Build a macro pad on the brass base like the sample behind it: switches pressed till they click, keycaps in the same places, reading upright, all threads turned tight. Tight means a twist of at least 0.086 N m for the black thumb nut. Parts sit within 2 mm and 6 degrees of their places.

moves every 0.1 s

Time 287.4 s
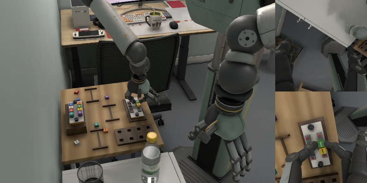C537 R502695486497596527600500509014t500483645i523591639m500515647r477591638e459583506 L551637364500600501434500575126t500576645i523426647m500426647r477426647e616528366

Rt500499500i500501499
Rt500499500m500501500
Rt500498500i500498501m500501500
Ri500498502m500502500
R501499501
Rm500501500
Ri500507495r500506496
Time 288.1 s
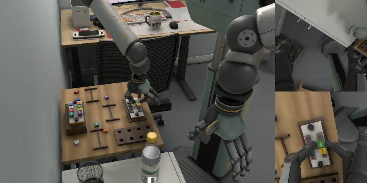C537 R502694486497596527600500509019t500481645i523590639m500518647r477591638e459583506 L551637364500600501434500575126t500576645i523426647m500426647r477426647e616528366

Ri500508494r500508494
Rr500509493
Ri500505495r500507495
Ri500505496
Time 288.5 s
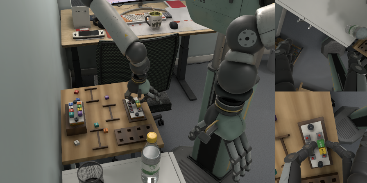C537 R502694486497596527600500509019t500481645i523598634m500518647r477600631e459583506 L551637364500600501434500575126t500576645i523426647m500426647r477426647e616528366

Rr500502498
hold
Ri500504496r500503498
R500495501r500503498
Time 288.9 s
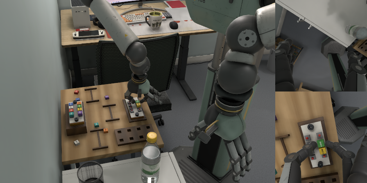C537 R502694486497596526600500509019t500481645i523600631m500518647r477600632e459583506 L551637364500600501434500575126t500576645i523426647m500426647r477426647e616528366

R500486501i500503497r500503497
R494483504499502500500i500504496
R484489510498506500500i500504496r500501499
R476496514496517500500r500503497
